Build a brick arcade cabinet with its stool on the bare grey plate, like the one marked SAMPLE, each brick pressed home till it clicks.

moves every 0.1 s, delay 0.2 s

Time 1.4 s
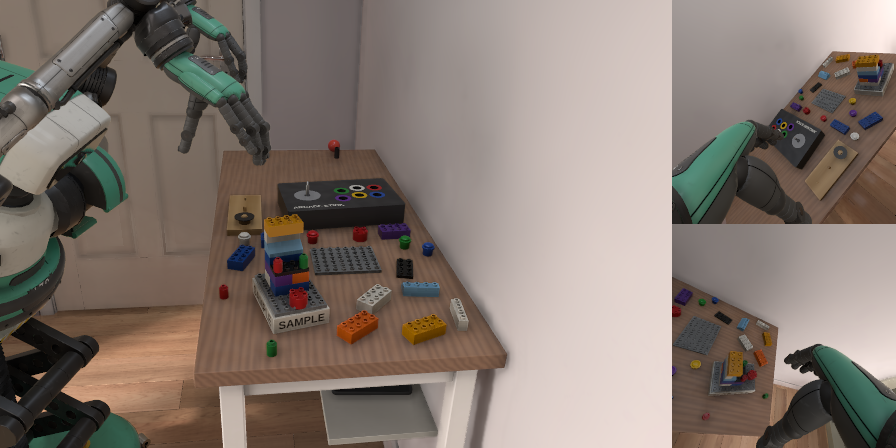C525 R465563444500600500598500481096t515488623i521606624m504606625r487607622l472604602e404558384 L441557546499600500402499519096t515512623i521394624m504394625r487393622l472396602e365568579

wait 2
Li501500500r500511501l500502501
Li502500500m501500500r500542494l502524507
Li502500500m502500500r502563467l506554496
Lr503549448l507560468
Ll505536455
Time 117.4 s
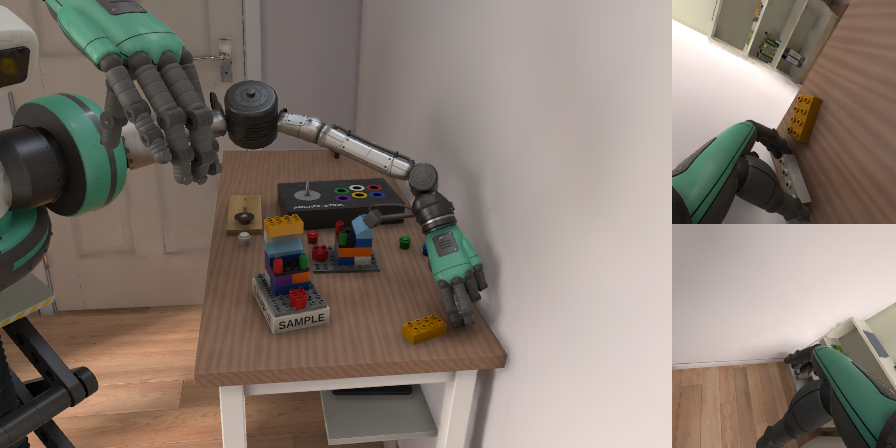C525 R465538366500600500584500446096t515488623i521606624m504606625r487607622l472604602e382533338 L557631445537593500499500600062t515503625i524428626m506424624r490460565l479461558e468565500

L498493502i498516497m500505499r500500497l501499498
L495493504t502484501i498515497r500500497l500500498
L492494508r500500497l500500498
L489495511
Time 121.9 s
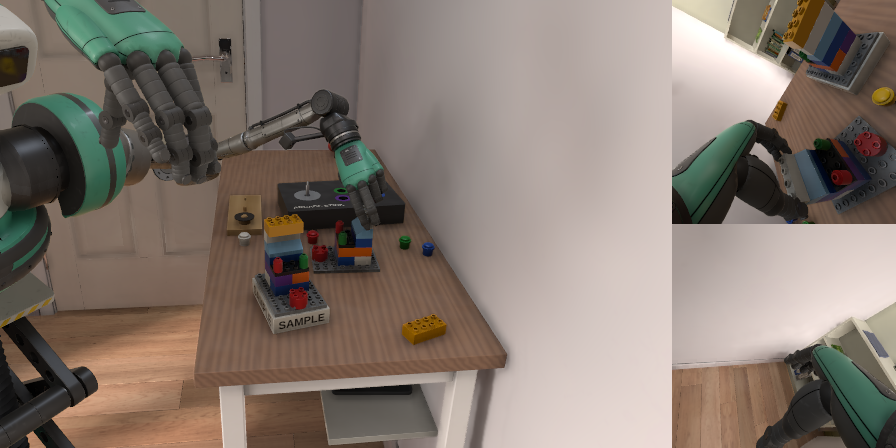C525 R464538366500600500584500446096t515488623i521606624m504606625r487607622l472604602e382533338 L521610491539592504487502599059t514502625i524428626m506427624r490457556l478458551e432600535

L500504502t502487501i499510498m500502499
L500502503t501496501i500503500m500501500
L500500505t500501500i500499500m500499500
L500499506t500502500
L499499507t500502500i500499500m500498500
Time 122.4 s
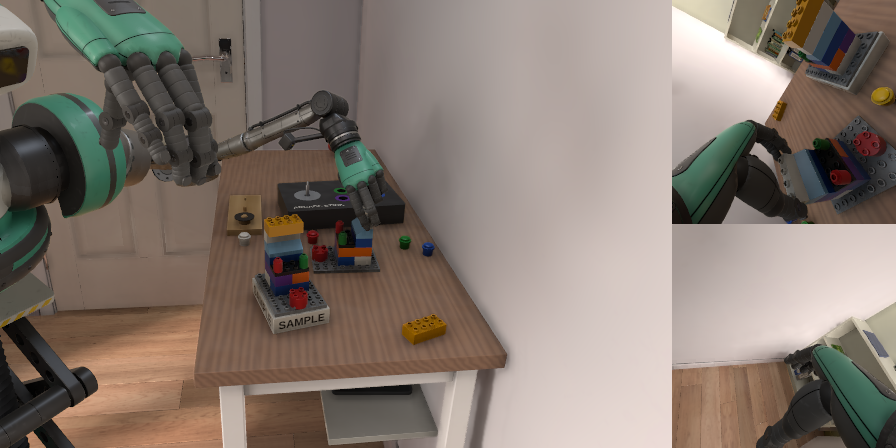C525 R465538366500600500584500446096t515488623i521606624m504606625r487607622l472604602e382533338 L521610491539592503487502599060t514502625i524427626m506427624r490457556l478458551e431600535

L499499506t500502500i500498500m500498500
L499498504t500505499i500494500m500493500r500501501l500501501
L500497502i500488499m500488501r500501502l501502504
L500492500t501502499i500484499m500485501r500502506l500501503
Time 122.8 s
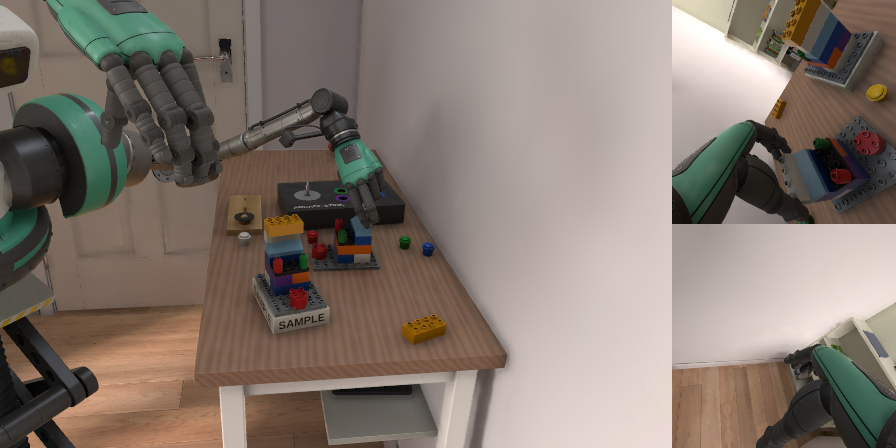C525 R465538366500600500584500446096t515488623i521606624m504606625r487607622l472604602e382533338 L521609494538592504487502599065t514505625i524425626m506424624r490457556l478458551e431600535

L501486497t501498500i500503500m500504501r500502509l501502507
L502481493500499501500t501492500i500505500m500506500
L504480488500498502500t500487500i500510500m500510500
L507484480500497504500t500488500
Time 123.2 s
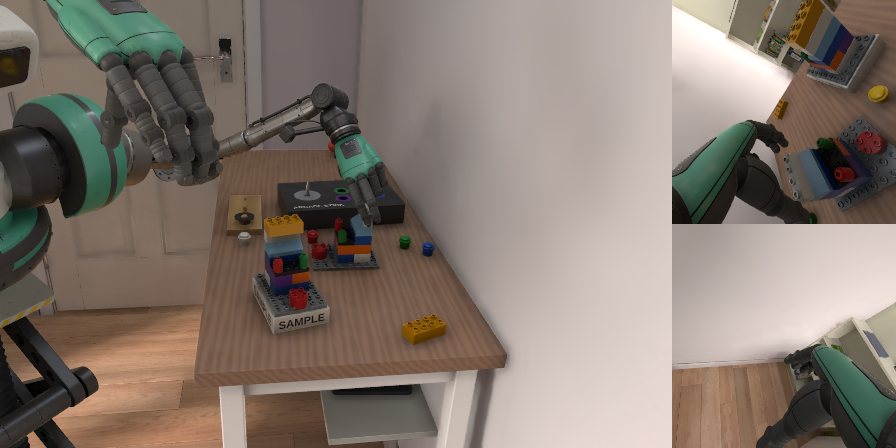C525 R465538366500600500584500446096t515488623i521606624m504606625r487607622l472604602e382533338 L521606494538592503487502599080t515507624i524413625m506413626r490459562l478460555e432599535

L509490473499496505500t500488500
L513497465499494506500t500488500
L515504458498492507500t500496500i500503500m500503499
L517509454498492508500i500501500m501500500
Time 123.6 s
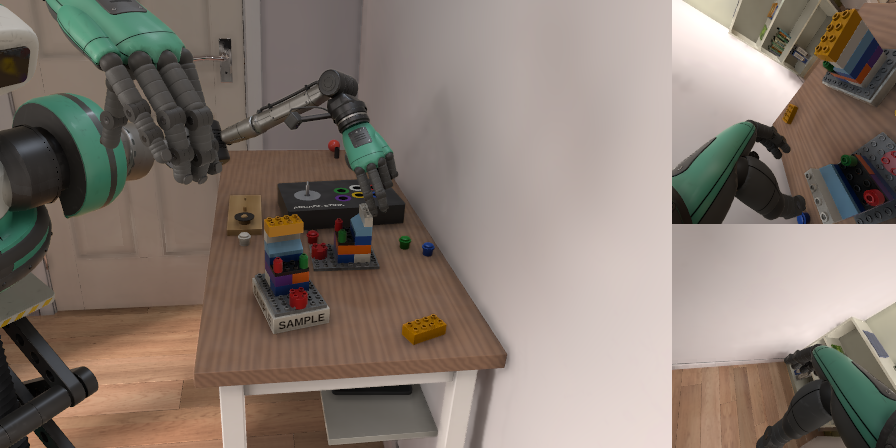C525 R465538366500600500584500446096t515488623i521606624m504606625r487607622l472604602e382533338 L524600486533594505483501599055t515493624i524422625m506422626r490460566l479461559e438590535

L517512453498492508500t500499500
L517513454497491508500t500491499i500503499m500503499r500500499l500500499
L517514454496491508500t500498500i500499500m500499500r500500501l500500501e525462471
L517514453496492507500t500499500m500499500r500500501l500500501
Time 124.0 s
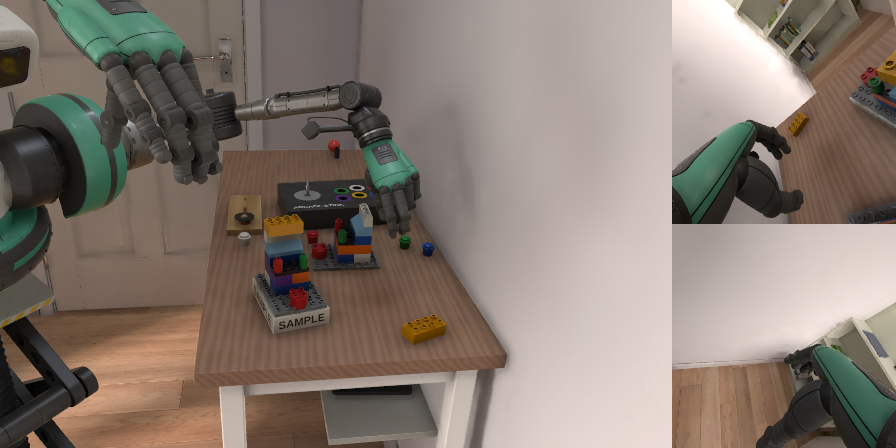C525 R465538366500600500584500446096t515488623i521606624m504606625r487607622l472604602e382533338 L530603467520598506472500596049t515488624i524424625m507423625r490460566l479461559e447572530

L517516453496492507500
L516518458496492507500
L513521464497494506500r500500499
L510523473497495504500
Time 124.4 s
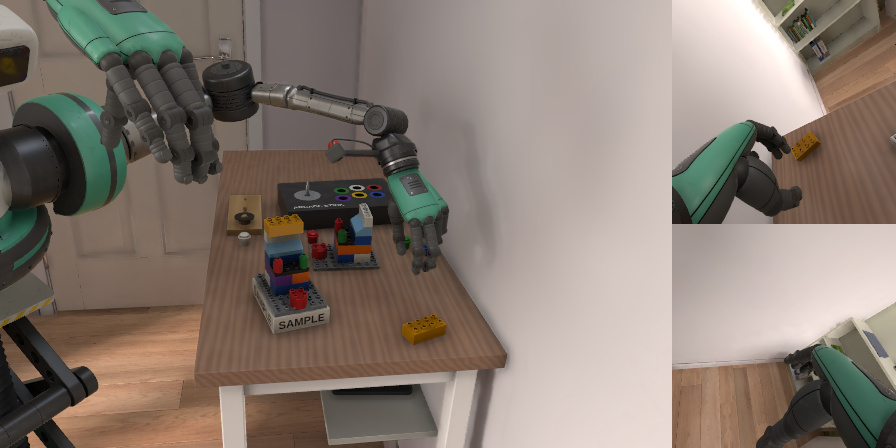C525 R465538366500600500584500446096t515488623i521606624m504606625r487607622l472604602e382532338 L537609448508600504460500591046t515484624i524423625m506423625r490460567l478461560e457557516

L506523482497496502500
L503520491
L501514497
L500507499500500500500
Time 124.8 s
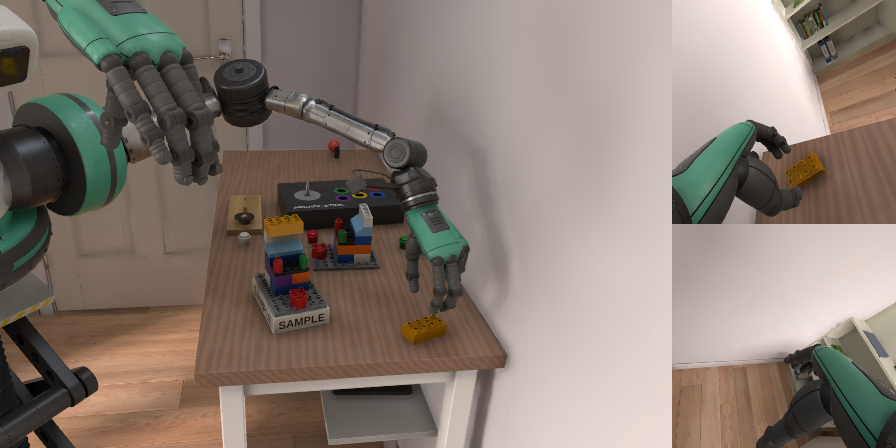C525 R465538366500600500584500446096t515488623i521606624m504606625r487607622l472604602e382533338 L541619435500600500452500588046t515484624i524423625m506423625r490460566l478461560e464556504

hold
hold
hold
L500503501
